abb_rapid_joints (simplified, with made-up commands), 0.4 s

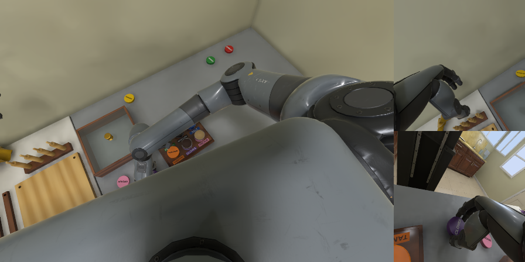R joints 51 15 -94 93 86 -53 -71, 243 119 35, -1 2 -100, -86 51 2, 44, tips 16 15 123, 26 76 125, 6 76 125, -13 40 60. L joints 73 111 -82 113 -99 43 -141, 514 383 369, 1 -1 -100, -98 -19 -1, 53, tips 17 -12 124, 27 -81 125, 6 -81 125, -13 -41 66. Torso joints 881. Base. Head -23 69. Camera 102 -21 749, 33 -14 -93, -39 -92 0
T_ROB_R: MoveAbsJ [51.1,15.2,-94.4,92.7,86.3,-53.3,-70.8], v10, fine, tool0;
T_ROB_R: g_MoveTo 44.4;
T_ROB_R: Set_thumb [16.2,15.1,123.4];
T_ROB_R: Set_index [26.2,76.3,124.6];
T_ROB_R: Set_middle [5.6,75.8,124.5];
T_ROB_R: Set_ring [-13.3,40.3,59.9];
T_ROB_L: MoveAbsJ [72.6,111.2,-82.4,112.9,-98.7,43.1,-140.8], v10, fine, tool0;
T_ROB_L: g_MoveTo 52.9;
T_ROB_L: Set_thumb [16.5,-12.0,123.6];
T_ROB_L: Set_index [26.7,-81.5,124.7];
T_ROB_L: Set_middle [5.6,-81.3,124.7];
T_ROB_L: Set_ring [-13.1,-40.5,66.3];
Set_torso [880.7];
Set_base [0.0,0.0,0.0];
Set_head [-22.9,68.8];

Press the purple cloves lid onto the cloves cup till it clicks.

T_ROB_R: MoveAbsJ [57.2,24.7,-90.3,107.6,90.4,-58.0,-66.5], v200, fine, tool0;
T_ROB_R: g_MoveTo 29.5;
T_ROB_R: Set_thumb [17.6,29.4,121.5];
T_ROB_R: Set_index [25.2,69.2,123.5];
T_ROB_R: Set_middle [5.6,69.7,123.3];
T_ROB_R: Set_ring [-13.4,42.1,56.3];
T_ROB_L: MoveAbsJ [72.7,111.2,-82.3,113.0,-98.8,43.3,-140.7], v10, fine, tool0;
T_ROB_L: g_MoveTo 52.7;
T_ROB_L: Set_thumb [16.5,-12.3,123.6];
T_ROB_L: Set_index [27.2,-81.1,124.7];
T_ROB_L: Set_middle [5.6,-80.5,124.6];
T_ROB_L: Set_ring [-13.3,-40.5,66.4];
Set_torso [879.9];
